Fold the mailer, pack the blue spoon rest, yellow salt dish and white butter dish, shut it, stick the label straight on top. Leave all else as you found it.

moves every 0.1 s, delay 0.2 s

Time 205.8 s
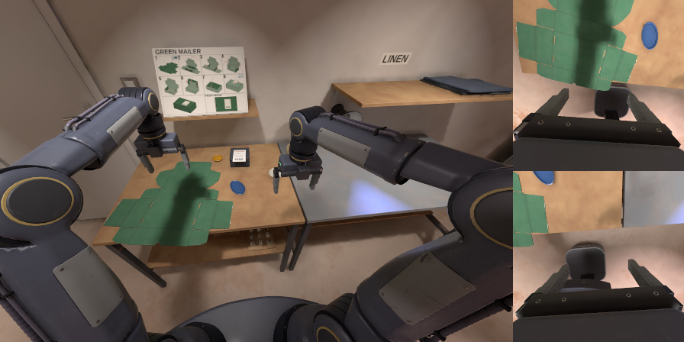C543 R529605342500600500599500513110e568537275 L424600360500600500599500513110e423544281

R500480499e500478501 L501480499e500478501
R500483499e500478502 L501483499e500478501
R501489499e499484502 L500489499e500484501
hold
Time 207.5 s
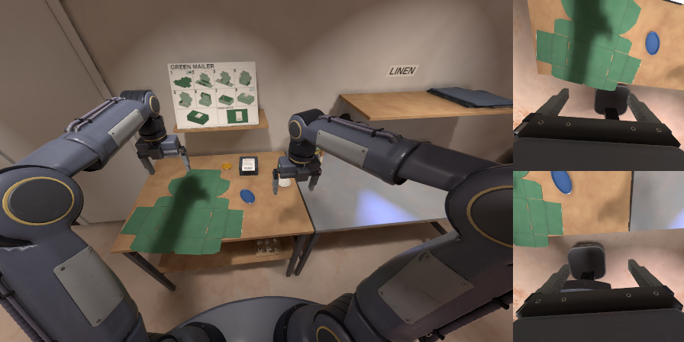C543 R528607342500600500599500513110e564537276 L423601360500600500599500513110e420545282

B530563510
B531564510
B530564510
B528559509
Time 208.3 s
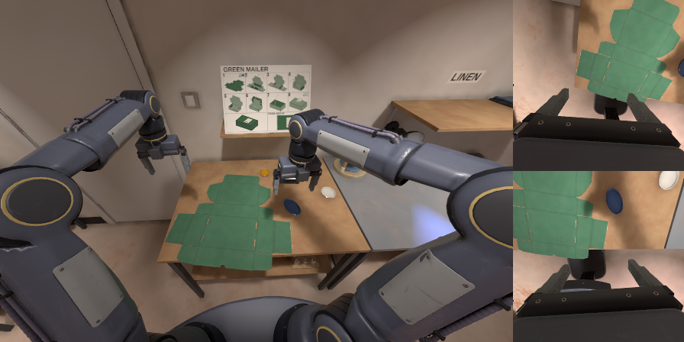C543 R529607342500600500599500513110e566537276 L424601360500600500599500513110e421544282

B511521503
B505510501
hold
hold
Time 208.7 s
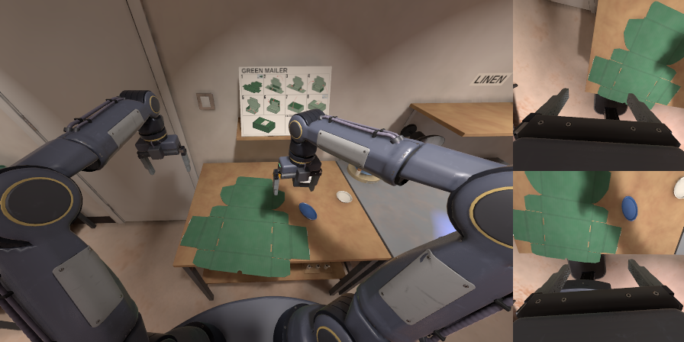C543 R529607342500600500599500513110e569537274 L424602359500600500599500513110e424544281

hold
hold
R500511513503501500500
R502524527507502500496
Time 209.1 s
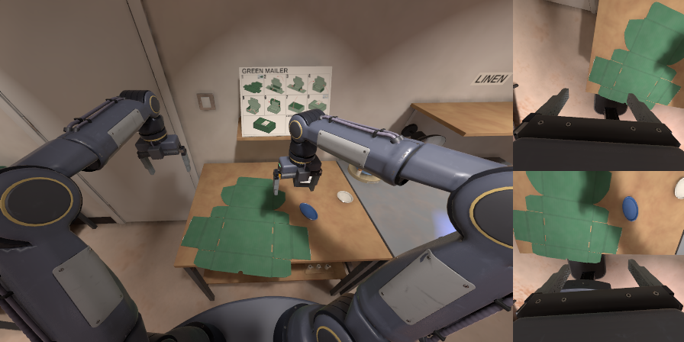C543 R529607342500600500599500513110e567537275 L424601360500600500599500513110e423544281

R502535540510503500500 L501499499
R502539547511503500493
R502542550512504501500
R502543551513504501500
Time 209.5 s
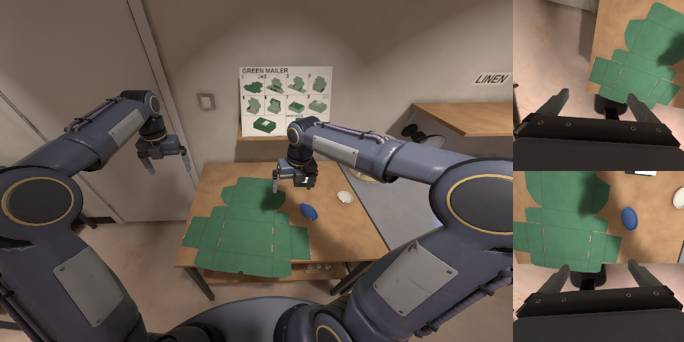C543 R529617354500600509599499510106e564539284 L424601360500600500599500513110e423544281

R503542550513504500500
R503541550513503500495
R503541550513503500500
R502542551513503501500
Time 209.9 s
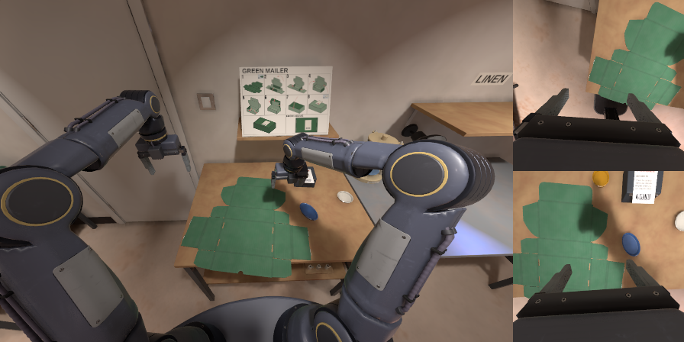C543 R530633372500597523600498506103e560542294 L424601360500600500599500513110e423544281

R502542551513504501500
R503542551513504500495
R502540549513504500500
R502540550513503500500
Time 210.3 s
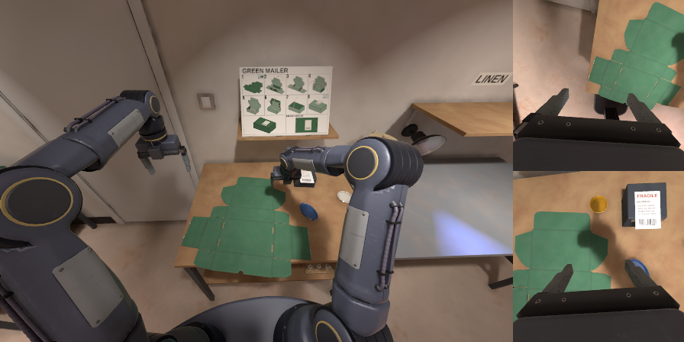C543 R531652395502591541600499500093e551554313 L424601359500600500599500513110e423544281

R503539550512503501500
R503539550511503501497
R504538549509502500500
R504534545507502500500
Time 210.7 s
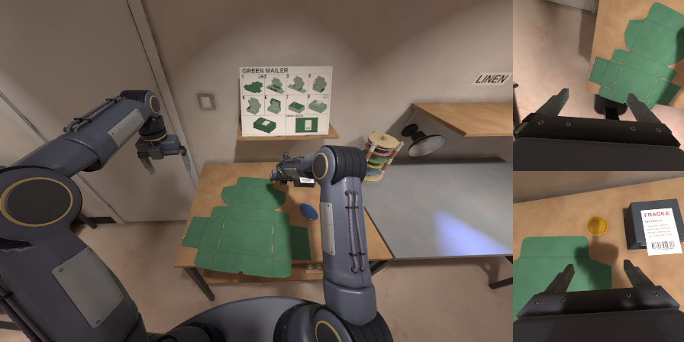C543 R532669416503584555600500495090e543571327 L424601359500600500599500513110e423544281

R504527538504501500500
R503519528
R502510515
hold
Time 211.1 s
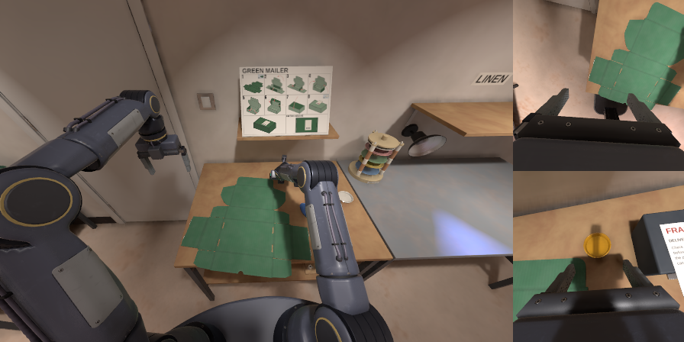C543 R533682433504579561600500493090e542589336 L424601359500600500599500513110e423544280

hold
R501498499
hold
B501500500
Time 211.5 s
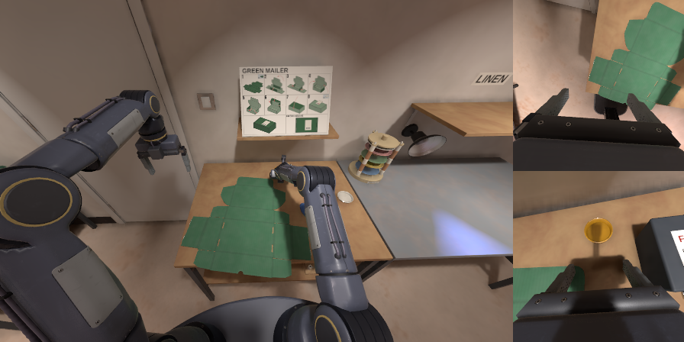C543 R533684436504579561600500493090e542591337 L424601359500600500599500513110e423544280

B509497500
B522494500
B533491500
B535491500
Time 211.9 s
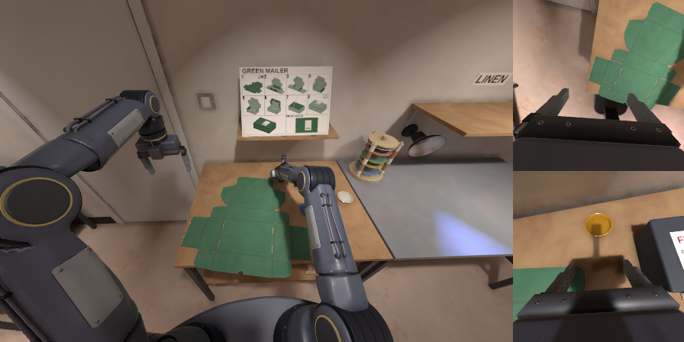C543 R534683436504579561600500493090e543591338 L424601360500600500599500513110e423544282

B524494500
hold
hold
hold
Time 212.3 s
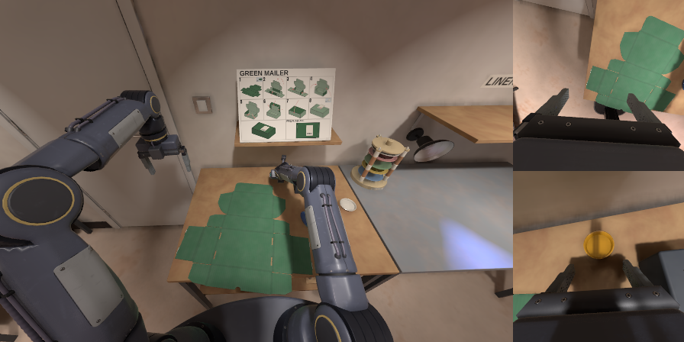C543 R533685435504579561600500493090e542591335 L424602359500600499599500513110e423544279

hold
hold
hold
hold
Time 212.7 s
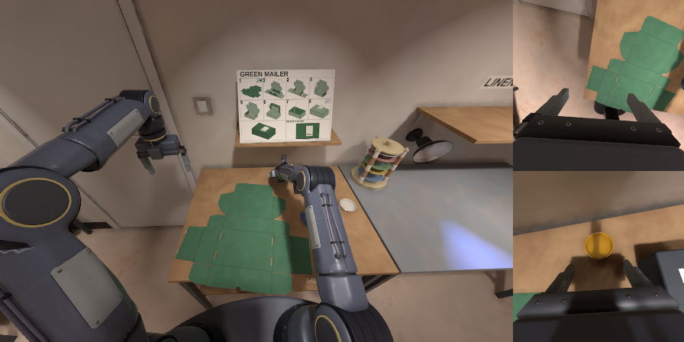C543 R533684436504579561600500493090e542591337 L424601359500600500599500513110e423544281

hold
hold
hold
R501503509503500500500
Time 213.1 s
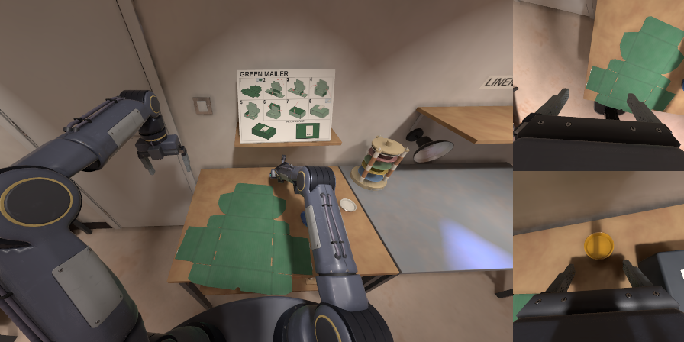C543 R533684436504579561600500493090e542591337 L424601359500600500599500513110e423544281

R503506519507501500500
R505510526508502499500
R504509527508501499500
R503507524506501499500
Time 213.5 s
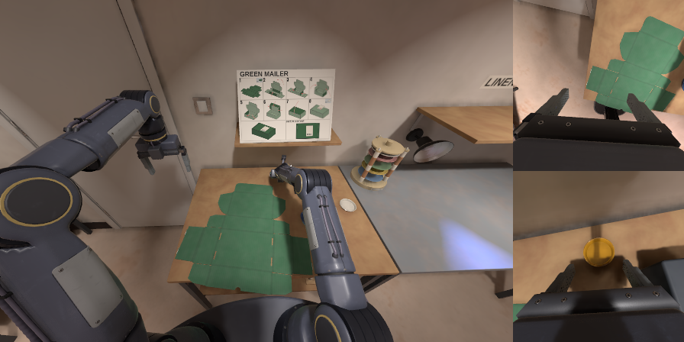C543 R534686442506575566600500492090e541598339 L424601359500600500599500513110e423544281

R502504518
R502502509
hold
R500499499
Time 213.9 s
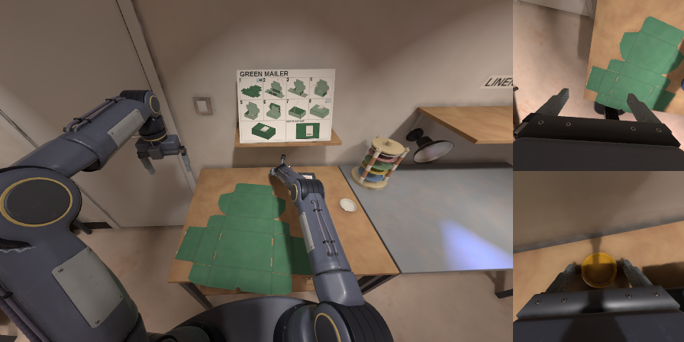C543 R535689450507571570600500491090e541608340 L424601359500600500599500513110e423544280

R500498499501500500472
hold
hold
hold
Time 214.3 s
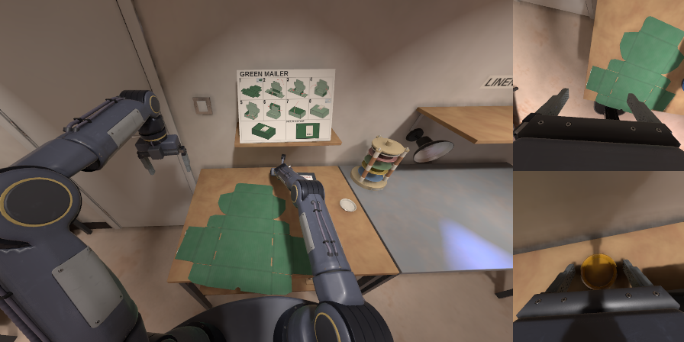C543 R536689450507571570600500491090e541610341 L424601359500600500599500513110e423544280

hold
hold
hold
hold
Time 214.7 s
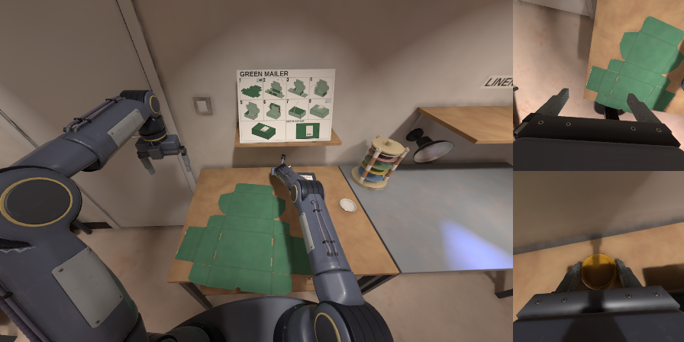C543 R536689450507571570600500491067e541610340 L424601359500600500599500513110e423544280

R500499499500500500495
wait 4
R500499498
R500498497
hold
R500498498
hold
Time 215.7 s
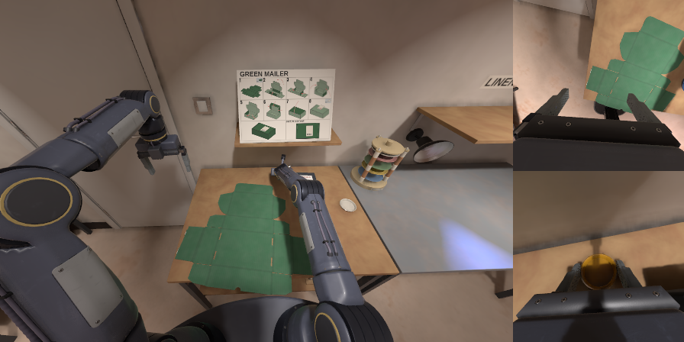C543 R536689450507571570600500491066e541609340 L424601359500600500599500513110e423544280

hold
R499488487
R497479473
R496478457
R496489445
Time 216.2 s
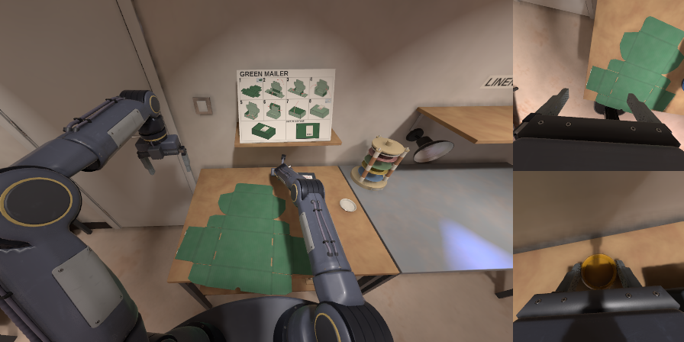C543 R535686447507570571600500491066e538599338 L424601359500600500599500513110e423544280

R497494437499500500500
R497495434
R498495433
R498494433
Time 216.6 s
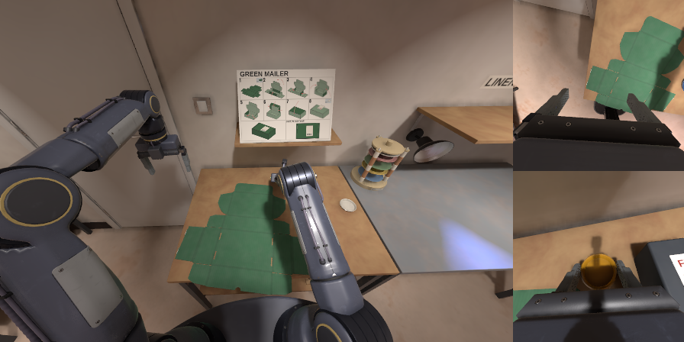C543 R534682425506571570600500491066e519582329 L424601359500600500599500513110e423544281

R502495433500501500500
R508496433
R521498437500502500500e477495480
R533499443500503500500
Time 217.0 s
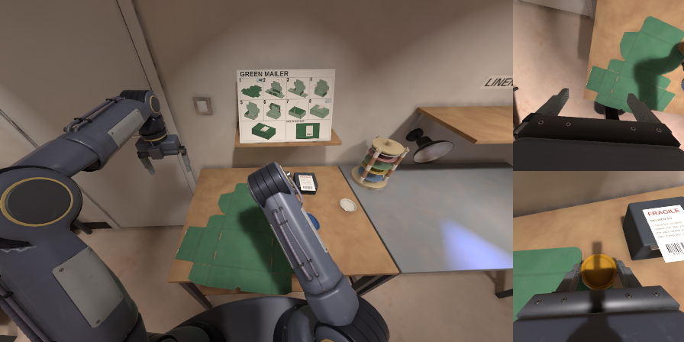C543 R533679402506571570600500491066e505576319 L424601359500600500599500513110e423544281

R544500450500504499500
R552501455500504499500
R555501459500505500500e521505519
R556502459500505500500e527508523
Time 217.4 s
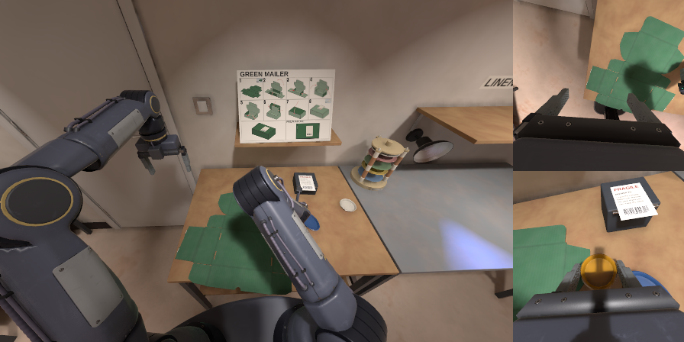C543 R548679376510571570599500486066e502574315 L424601360500600500599500513110e423544281

R555501460500505500500e532510525
R555501460500505500500e539511526
R553500461500505500500e543512526
R552501462500505500500e547514524
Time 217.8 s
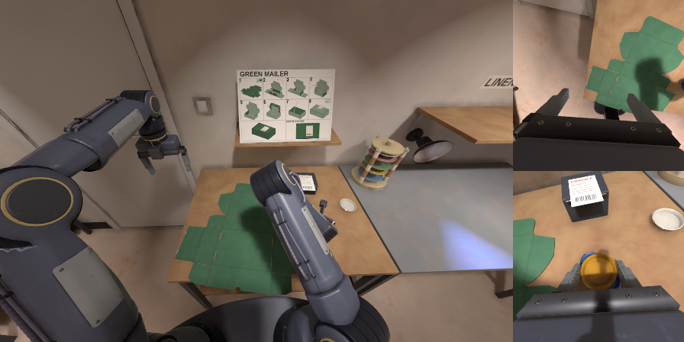C543 R570679360514571569598500479066e515578325 L424601360500600500599500513110e423544281

R544500468500504500500e543513519
R533501475500503500500e534511513
R520500484
hold
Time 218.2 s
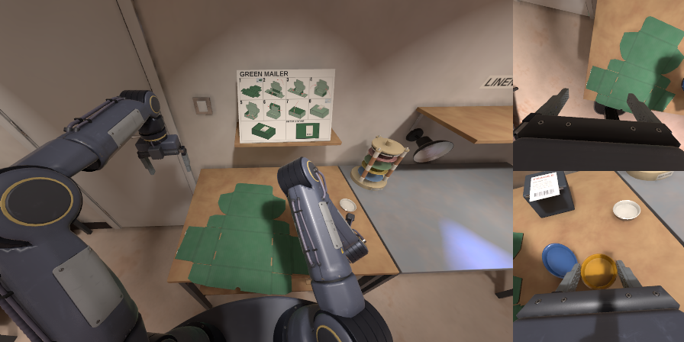C543 R589680346519571568596500473066e532583333 L424601359500600500599500513110e423544281

R501499499
hold
hold
hold
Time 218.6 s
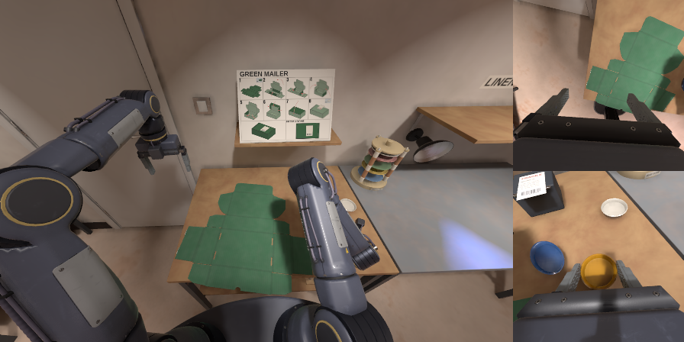C543 R593680343519571568596500472066e535584334 L424601360500600500599500513110e423544281

R500499500
hold
hold
R500500500
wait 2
R500510499
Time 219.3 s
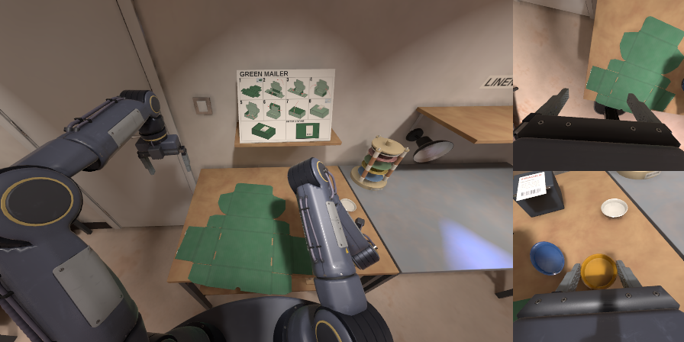C543 R593680344519571568596500472066e535584334 L424601360500600500599500513110e423544281

R499520499
R500522499
R500516499500500500514e500519507
R500509498
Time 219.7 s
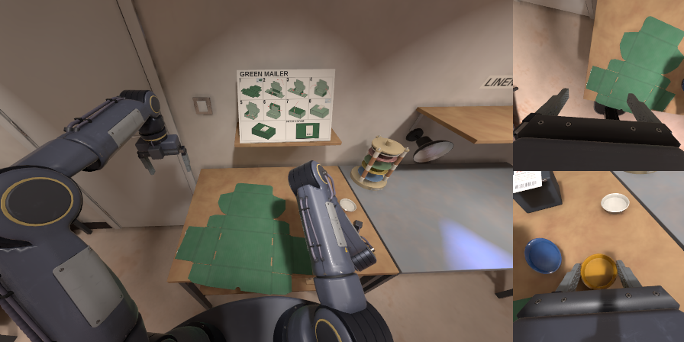C543 R592685344519571568596500472066e536588335 L424601360500600500599500513110e423544281

hold
R500500499
hold
hold
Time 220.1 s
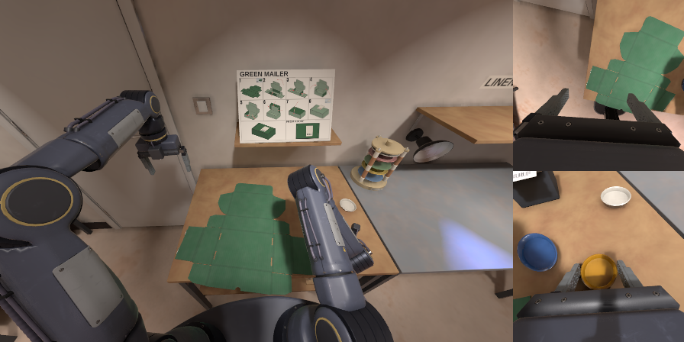C543 R593689343520571568596500472080e536593337 L424601360500600500599500513110e423544281

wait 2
R500488498
R500477497
R499471497
R499474497e492473488
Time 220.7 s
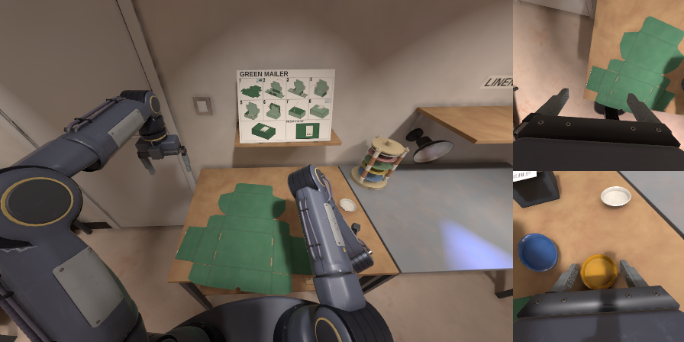C543 R593686343519571568596500472080e536589336 L424601359500600500599500513110e423544281

R500483498
hold
hold
hold
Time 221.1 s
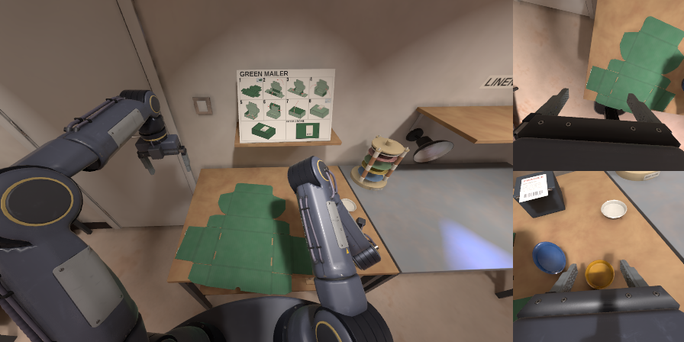C543 R592677343519571568596500472080e534581333 L424601360500600500599500513110e423544281

R500499499 B499500500
B490502500
B477506500
B465509500
B464509500
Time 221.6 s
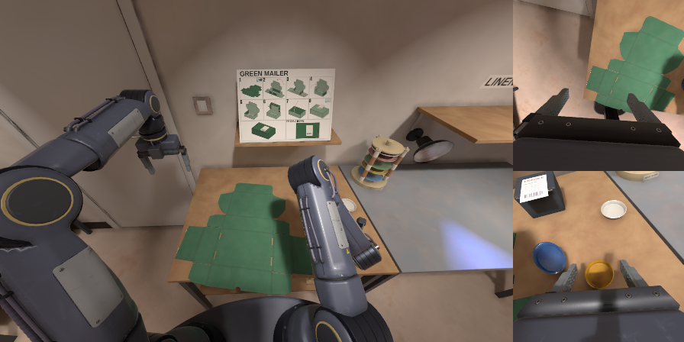C543 R592677342519571568596500472080e534581331 L424601359500600500599500513110e423544280

B474506500
hold
hold
hold
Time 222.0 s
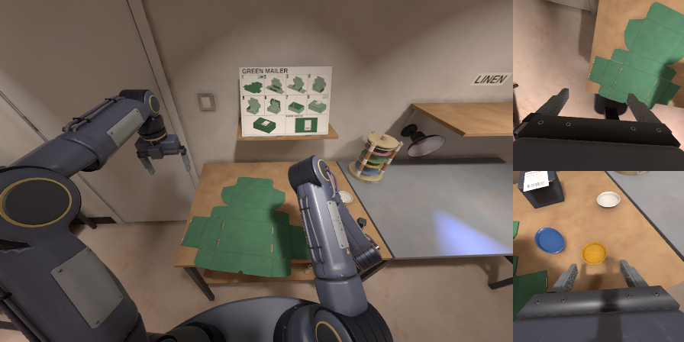C542 R593677343520570568596500472080e535581334 L424600360500600501599500513110e423545283

R500499499
hold
hold
hold
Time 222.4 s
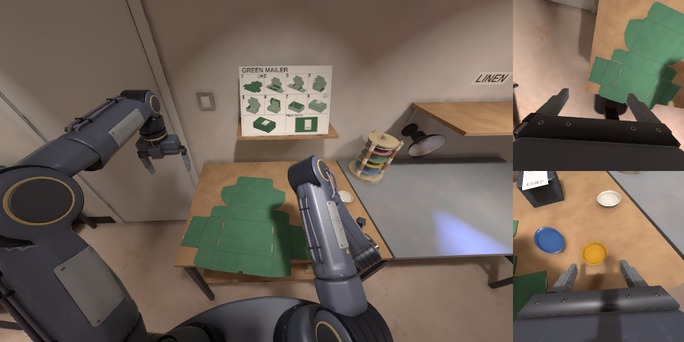C543 R592677342519571568596500472080e534581332 L424601360500600500599500513110e423544281

hold
R490500505495499501491 L503517503500502500487
R479501510491498502479 L505536508500503500471
R470501516487497503500 L506550512500504500500
